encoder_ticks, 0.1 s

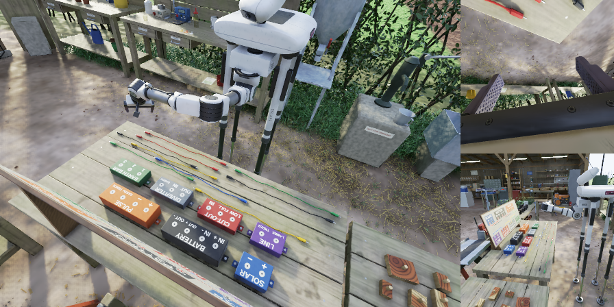R joints -4 102 93 100 -121 -55 -132, 520 -476 186, -32 -46 -83, 71 -70 12, 110. Torso joints 662. Base. Camera 1208 311 854, -67 -24 -71, -42 90 9
2006,3214,3110,3191,672,1417,544,110,662,0,0,2048

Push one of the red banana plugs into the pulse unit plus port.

2004,3219,3114,3189,669,1404,535,110,662,0,0,2048
